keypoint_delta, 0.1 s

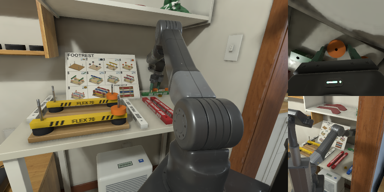R 91 271 1025, -13 99 11, 65 0 76, 74. Base. Camera 286, 1 30 95, 100 -4 0

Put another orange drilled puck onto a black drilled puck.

R500500499526500532474500471 B500500500
